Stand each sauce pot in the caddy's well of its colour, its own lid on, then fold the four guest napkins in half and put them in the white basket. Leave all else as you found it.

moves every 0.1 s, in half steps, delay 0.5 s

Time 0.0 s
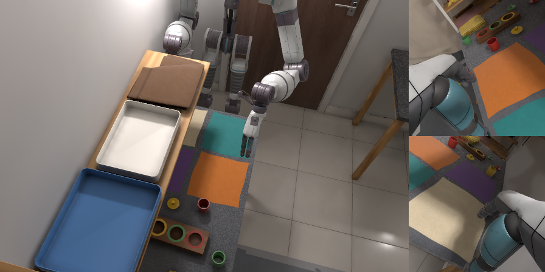C554 R469848576500600500477500403119t521486652i530630654m506630655e487832707 L564839490500600500523500597119t521513652i530370654m506370654e634828599

hold
L502500502500498500500t500497501i500503501m500504500
L506500505500496500500t500493501i500507501m500507500
L509498507500490500500t500490501i500510501m500510500
L515496512500484500500t500489500i500510500m500511500
L520496516500478500500t500490500i500510500m500511500
L524496521500474500500t500497500i500501500m500501500
L524496523500472500500t500486501i500509501m500505500
L524494523500472498500t500496500i500501500m500503500
L526494521500472498500t500498500i500502499m500505500
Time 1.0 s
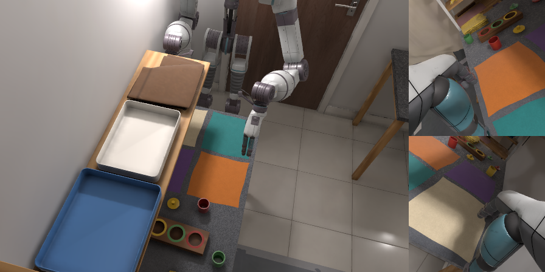C554 R469848576500600500477500403119t521486652i530630654m506630655e487832707 L565839491500600500519500598109t522506653i530378655m506377654e634828600

L526496521500472498500t500501499i500498499m500501500
L526496521500472498500t500489500i500506500m500504500
L526494521500472498500t500501500i500501500m500501500
L526496521500472500500
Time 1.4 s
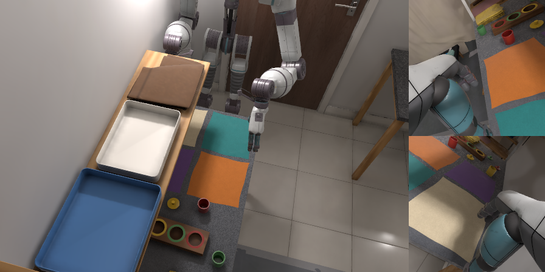C554 R469848576500600500477500403119t521486652i530630654m506630655e487832707 L570838495499600500501500600091t522497654i530386655m506384654e632831605

L524496521500472500500
L522496520500474498500m500499500
L520496518502476498500
L517498514502482498500
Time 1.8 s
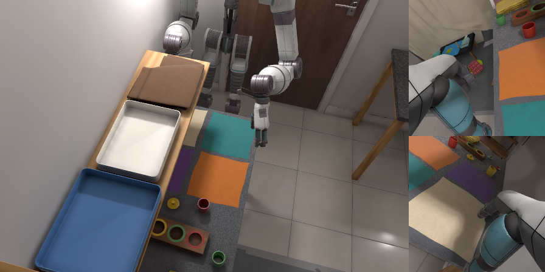C554 R469848576500600500477500403119t521486652i530630654m506630655e487832707 L576837500500600500480500598081t522491653i530389655m506389654e629833610

L511498507500488498500
L506500505
L500500502500498500500
hold
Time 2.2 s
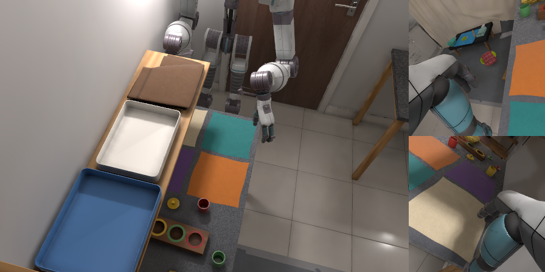C554 R469848576500600500477500403119t521486652i530630654m506630655e487832707 L581836504499600499461500592084t521494653i530389655m506390654e625835614

hold
hold
B500501500
B500504500
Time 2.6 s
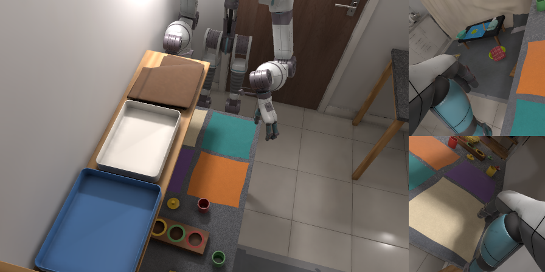C554 R469848576500600500477500403119t521486652i530630654m506630655e487832707 L584835506500600500452500588085t521494653i530389655m506389654e623836616

B500507500
B500511500
L504500498 B500515500
B500518500
B500521500
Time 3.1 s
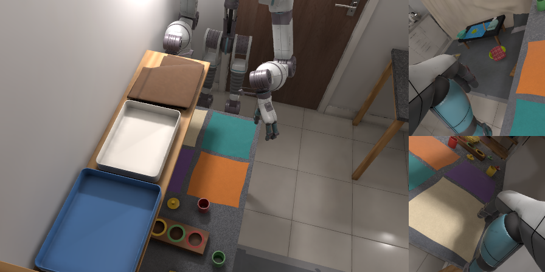C554 R469848576500600500477500403119t521486652i530630654m506630655e487832707 L583835506500600500451500587085t521494653i530389655m506389654e623836616

B500524500
B500527500
B500530500
B500532500
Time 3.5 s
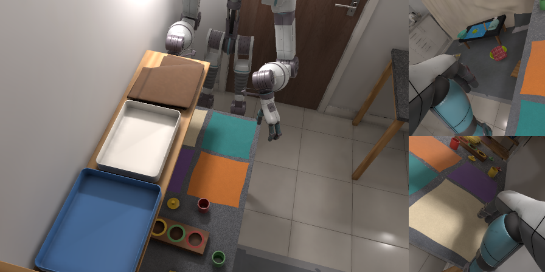C554 R473848575500600500477500403119t521486652i530630654m506630655e492832706 L588835505500600500452500587085t521494653i530389655m506389654e627836615

B500534500
B500536500
B500537500
B500538500
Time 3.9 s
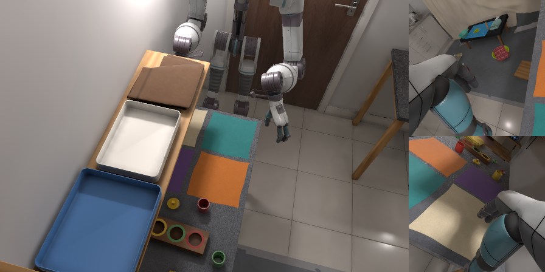C554 R483848573500600500477500403119t521486652i530630654m506630655e501832704 L598835503500600500452500587085t521494653i530389655m506389654e637836612

B500539499
B500540499
B500539500
B500539500
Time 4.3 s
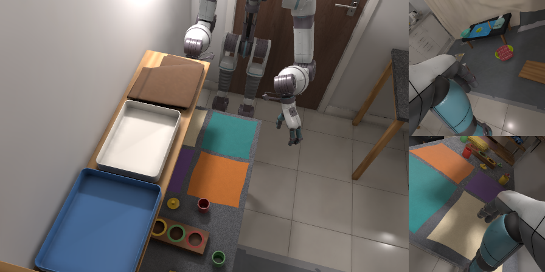C554 R497848569500600500477500403119t521486652i530630654m506630655e516832700 L612835500500600500452500587085t521494653i530389655m506389654e651836609

B500538500
B500537500
B500536500
B500535500
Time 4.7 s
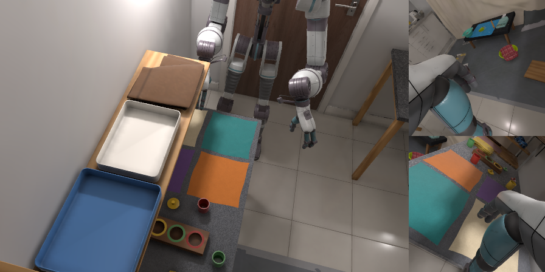C554 R513848566500600500477500403119t521486652i530630654m506630655e532832697 L628835496500600500452500588085t521494653i530389655m506389654e667836605

B500533500
B500530500
B500527500
B500525500
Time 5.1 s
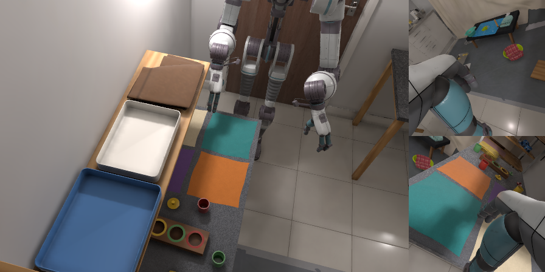C554 R530848562500600500477500403119t521486652i530630654m506630655e548832693 L644835492500600500452500588085t521494653i530389655m506389654e683836601

B500522500
B500519500
B500515500
B500512500
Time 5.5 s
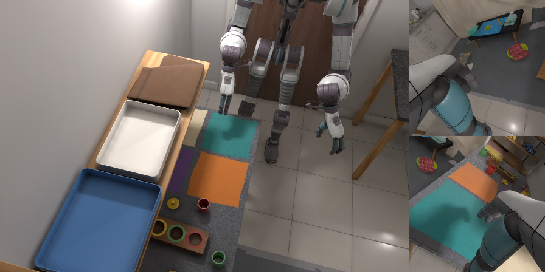C554 R544848559500600501477500403119t521486652i530630654m506630655e562832690 L658835489500600500452500588085t521494653i530389655m506389654e697836598

B500508500
B500504500
B500502499
B502504495
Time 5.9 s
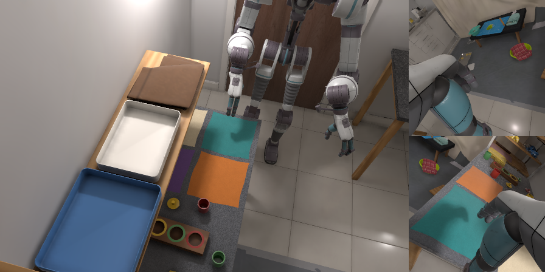C554 R553848556500600501477500403119t521486652i530630654m506630655e571832687 L667835486500600500452500588085t521494653i530389655m506389654e706836596

B504508489
B507513482
B509518476
B511522471
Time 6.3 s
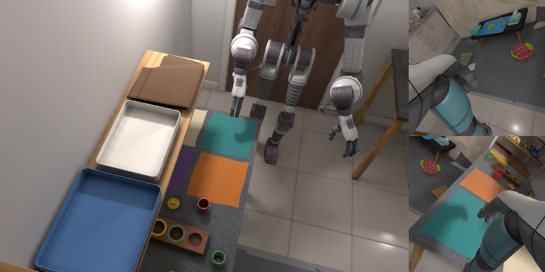C554 R557848555500600501477500403119t521486652i530630654m506630655e575832687 L671835486500600500452500588085t521494653i530389655m506389654e710836595

B512526466
B514529461
B516531457
B518533454
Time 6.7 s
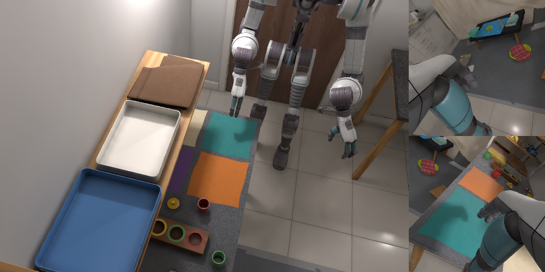C554 R556848556500600500474500403119t521486652i530630654m506630655e579832686 L669835483500600500454500589085t521494653i530389655m506389654e711836590

B519535451
B519536450
B519537449
B519537449
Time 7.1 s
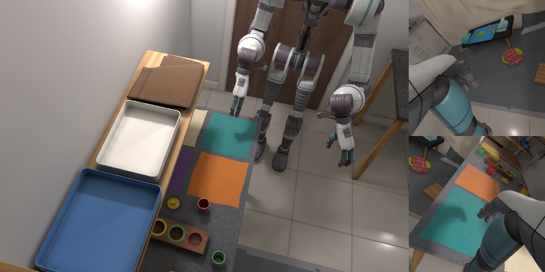C554 R559848556500600500465500406119t521486652i530630654m506630655e594832683 L663835472500600500463500593085t521494653i530389655m506389654e716836575

B519537450
B519535451
B518534453
B516532456
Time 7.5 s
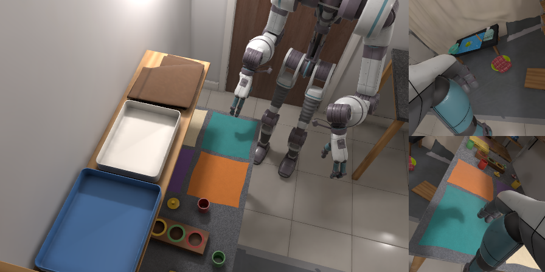C554 R562848555500600500452500412119t521486652i530630654m506630655e615832676 L653835457500600500477500597085t521494653i530389655m506389654e720836552

B514529461
B513525465
B511522470
B509518475
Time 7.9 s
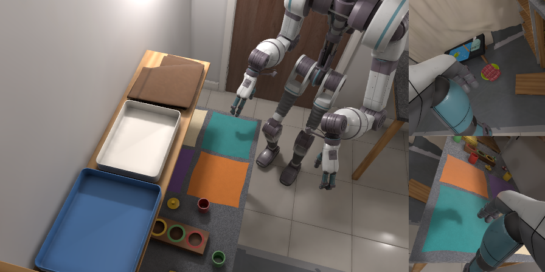C554 R565848554500600500439500421119t521486652i530630654m506630655e635832666 L640835443500600500492500600085t521494653i530389655m506389654e720836527

B507514481
B505510487
B502505493
hold
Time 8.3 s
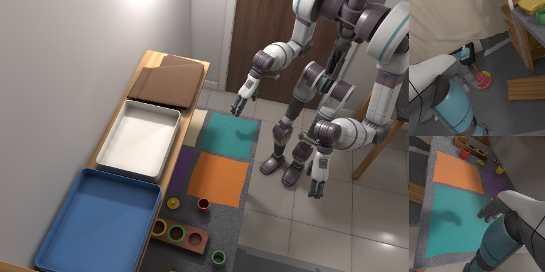C554 R567848553500600501430500429119t521486652i530630654m506630655e650832656 L628835434500600500504500600085t521494653i530389655m506389654e718836507

hold
hold
hold
hold
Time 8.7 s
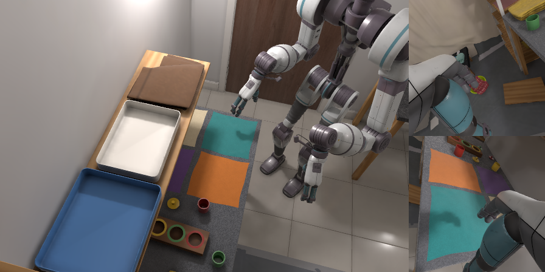C554 R567848552500600501426500433119t521486652i530630654m506630655e657832650 L622835430500600500510500599085t521494653i530389655m506389654e716836498

hold
B501501498
B502504495
B503507492
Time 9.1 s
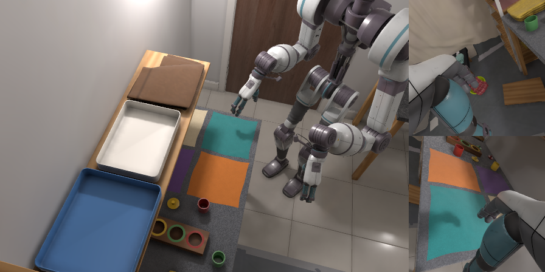C554 R567848553500600500425500433119t521486652i530630654m506630655e658832650 L621835430500600500510500599085t521494653i530389655m506389654e716836497

B504511488
B505514485
B506516482
B508518479
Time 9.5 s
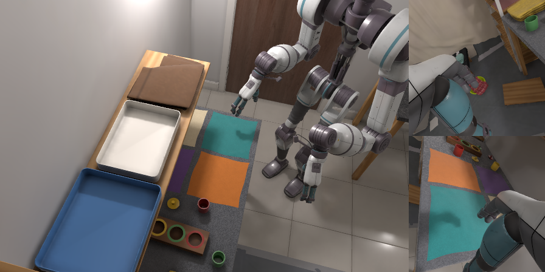C554 R567848553500600501425500433119t521486652i530630654m506630655e658832650 L621835430500600500511500599085t521494653i530389655m506389654e716836497

B509521475
B510523472
B511526470
B512528468
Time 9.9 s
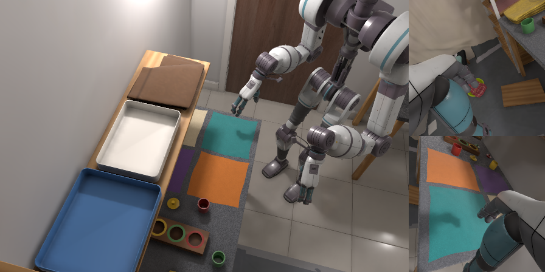C554 R568848552500600500423500436119t521486652i530630654m506630655e662832646 L618835427500600500514500599085t521494653i530389655m506389654e715836491

B513530465
B514531463
B514533461
B515535460
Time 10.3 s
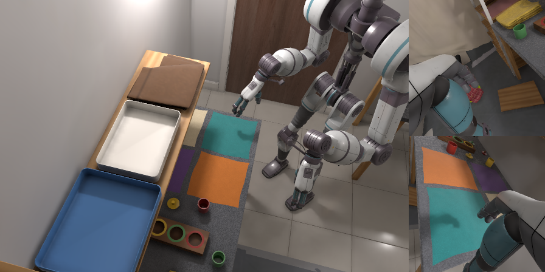C554 R570848550500600500419500442119t521486652i530630654m506630655e670832637 L611835423500600500521500598085t521494653i530389655m506389654e712836479

B516536458
B517537456
B517538455
B517539455
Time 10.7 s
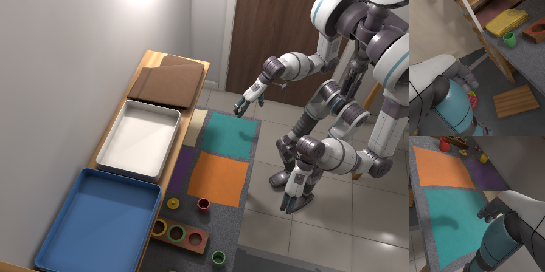C554 R573848547500600500413500450119t521486652i530630654m506630655e681832624 L600835416500600500531500595085t521494653i530389655m506389654e707836462

B517539454
B518540453
B518540453
B518540454
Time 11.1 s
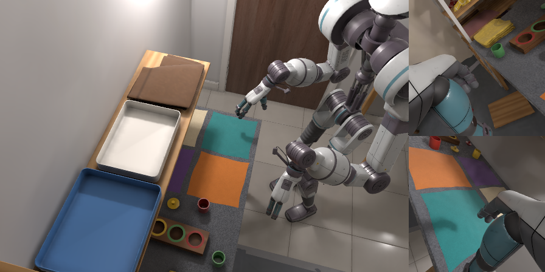C554 R576848544500600500408500462119t521486652i530630654m506630655e692832606 L586835410500600500543500591085t521494653i530389655m506389654e697836442

B517539454
B517538455
B517538455
B517537457
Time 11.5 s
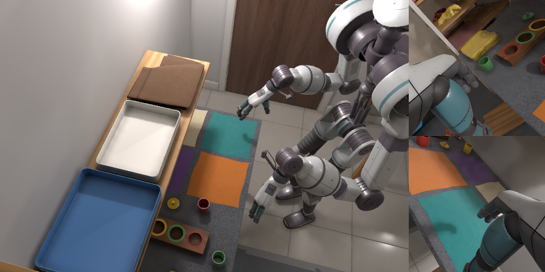C554 R578848539500600500403500475119t521486652i530630654m506630655e702832584 L570835405500600500555500584085t521494653i530389655m506389654e685836422

B516536458
B515534460
B514533461
B513531463
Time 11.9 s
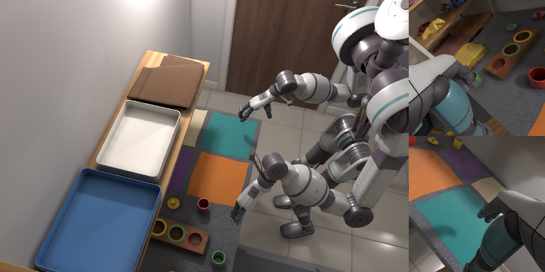C554 R580848534500600500401500488119t521486652i530630654m506630655e709832562 L553835403500600500566500575085t521494653i530389655m506389654e669836404

B513529465
B512527468
B511526471
B510523474
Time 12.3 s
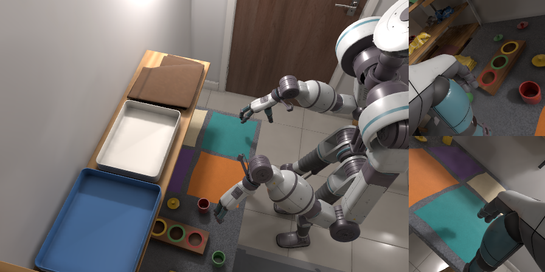C554 R580848530500600500400500501119t521486652i530630654m506630655e712832541 L538835402500600500575500567085t521494653i530389655m506389654e653836389

B508521476
B507518479
B506515482
B505512486
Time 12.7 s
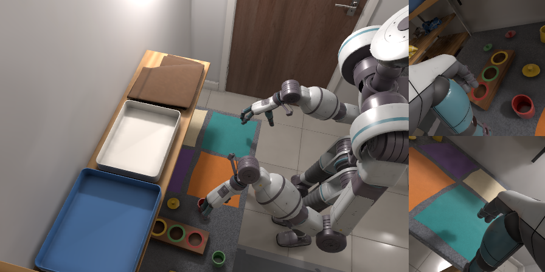C554 R581848526500600500401500511119t521486652i530630654m506630655e713832523 L525835404500600500581500558085t521494653i530389655m506389654e638836378

B504510489
B503507492
B502504495
hold
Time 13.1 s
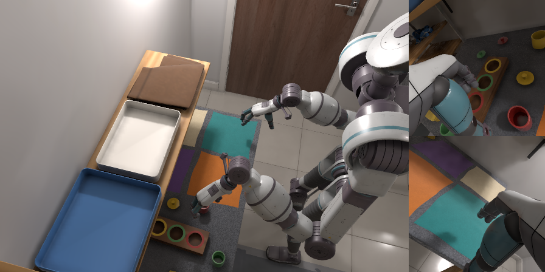C554 R581848523500600500402500519119t521486652i530630654m506630655e713832511 L516835406500600500585500552085t521494653i530389655m506389654e627836372

hold
hold
hold
hold
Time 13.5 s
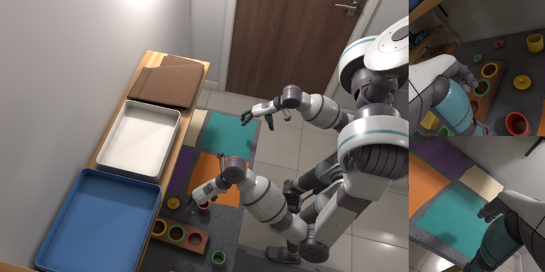C554 R581848522500600500402500522119t521486652i530630654m506630655e712832505 L512835407500600500587500549085t521494653i530389655m506389654e622836369

L501508506
L502516514500502500500
L505530529
L506540539500504500500
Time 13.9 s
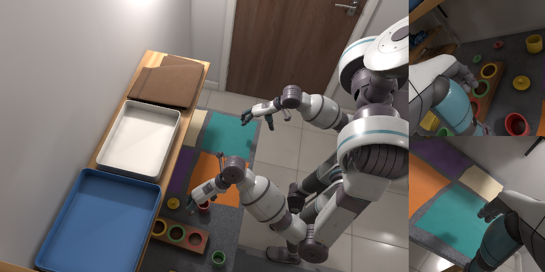C554 R581848522500600500403500522119t521486652i530630654m506630655e712832504 L512835407500600500587500549085t521494653i530389655m506389654e621836369

L507548545500504500500
L505544543500504500500
L505534533500504500500
L504522521
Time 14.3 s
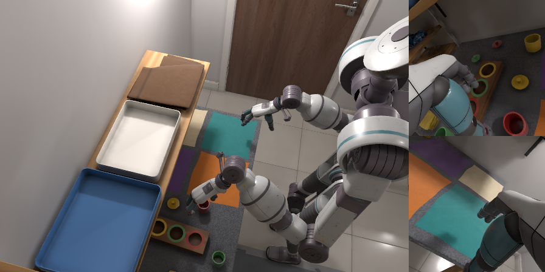C554 R581848522501600500403500522119t521486652i530630654m506630655e712832504 L512837408500600500587500548085t521494653i530389655m506389654e622836369

L503510508
hold
L500500500
hold
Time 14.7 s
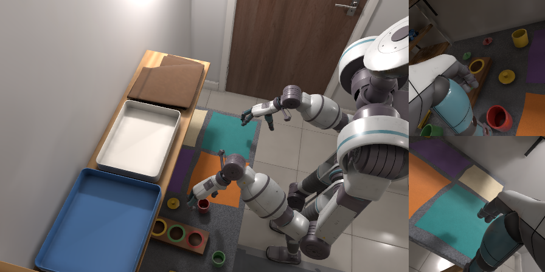C554 R581848522501600500403500522119t521486652i530630654m506630655e712832504 L513846417500600500589500546085t521494653i530389655m506389654e626838373

Lt500499500i500502500m500502500
L500504500t500496500i500505500m500505500
L500510500i500505500
L502522502t500496500i500505500m500504500
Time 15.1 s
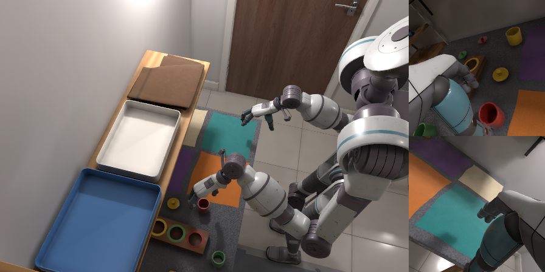C554 R581848522500600500403500522119t521486652i530630654m506630655e712832504 L514849420500600500589500545085t521494653i530389655m506389654e627838375

L504530504t500499500i500502500m500501500e513500493
L504538504t500492500i500506500m500503500
L502542502t500499500i500501500m500501500
L504544502t500496500i500503500m500502500
L502536502t500502500i500498500m500499500
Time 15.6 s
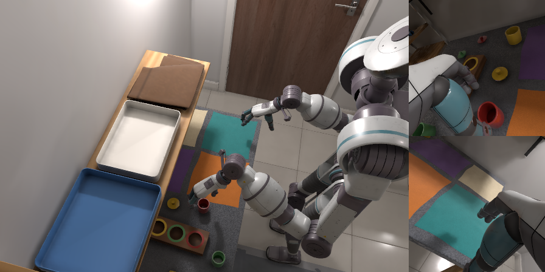C554 R581848522500600500403500522119t521486652i530630654m506630655e712832504 L514851420500600500589500545077t522491653i530394655m506394654e627838375

L500526500i500498500
L500516500
hold
L500502500
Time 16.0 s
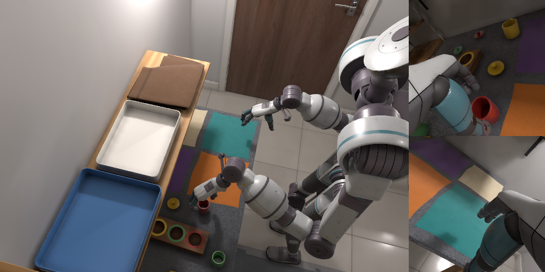C554 R581848522501600500403500522119t521486652i530630654m506630655e712832504 L515859421500600500589500545070t522487654i530398655m506396655e630838374

hold
hold
Lt500497500i500504500m500504500
Lt500494500i500507500m500507500
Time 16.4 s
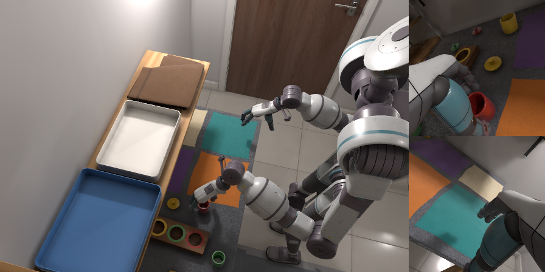C554 R581848522500600500403500522119t521486652i530630654m506630655e712832504 L515864421500600500589500545072t522488654i530396655m506395655e633839374

Lt500490500i500510500m500510500
Lt500489500i500511500m500511500
Lt500490500i500511500m500511500
Lt500491500i500505500m500505500
Lt500501500i500501500m500500499
Lt500494499i500504499m500501499
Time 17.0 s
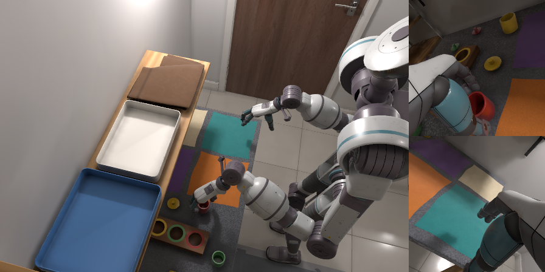C554 R581848522500600500403500522119t521486652i530630654m506630655e712832504 L515864421500600500589500545063t522484654i530401655m506400655e633839374

Lt501488497i500509498m500504498
Lt501483497i500511498m500505499
Lt501485497m500505499
Lt501483497i499512498m500507499
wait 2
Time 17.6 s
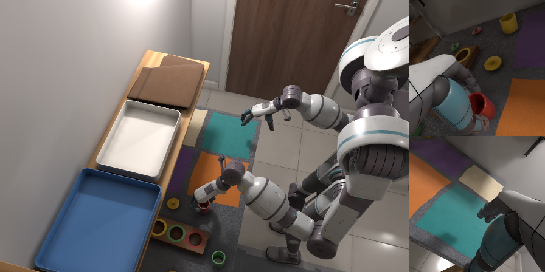C554 R581848522500600500403500522119t521486652i530630654m506630655e712832504 L515864421500600500589500545049t522478654i530409655m506409654e633839374

Li500512498
hold
hold
L500492500
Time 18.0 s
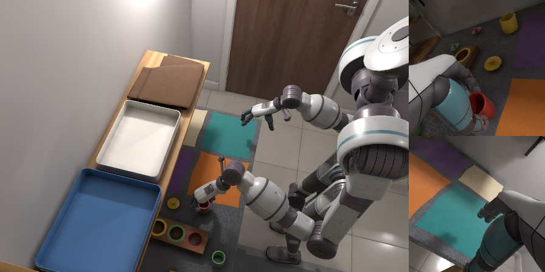C554 R581848522500600500403500522119t521486652i530630654m506630655e712832504 L515864421500600500589500545046t522476653i530410655m506410654e633839374

L500480498
L498462496
L497448488e479496490
L491444469
L487450448
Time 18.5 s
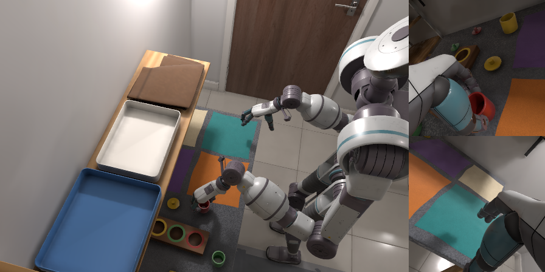C554 R581848522500600500403500522119t521486652i530630654m506630655e712832504 L515864421500600500589500545046t522476653i530410655m506410654e633839374

L485466434
L484478426
L482490422e499486450
L482498422e502484448
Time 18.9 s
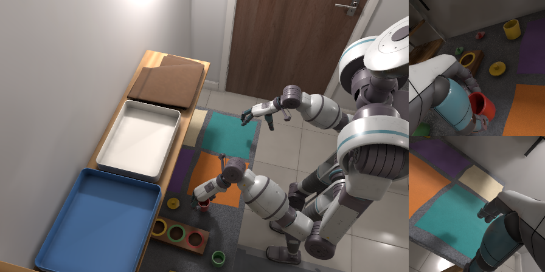C554 R581848522500600500403500522119t521486652i530630654m506630655e712832504 L514855419500600500589500545046t522476653i530410655m506410654e631838373

L482504422
L482506424
L483512432
L488516444
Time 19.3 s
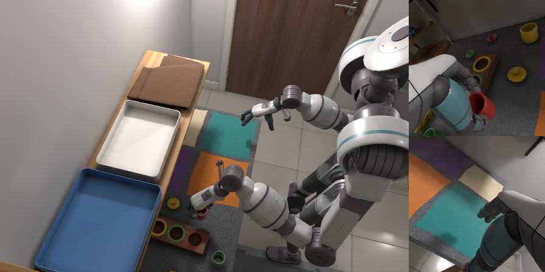C554 R581848522500600500403500522119t521486652i530630654m506630655e712832504 L511848405500600500589500545046t522476653i530410655m506410654e628836366

L492518465
L496516483
L499510494
hold
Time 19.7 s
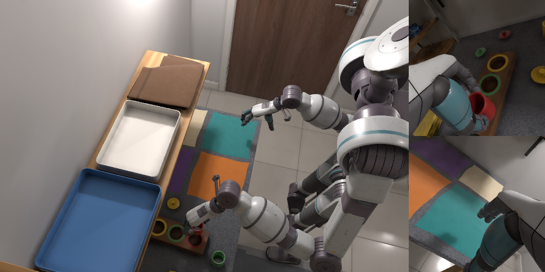C554 R581848522500600500403500522119t521486652i530630654m506630655e712832504 L507849388500600500589500545046t522476653i530410655m506410654e629833356

hold
hold
L500504502
L500506502
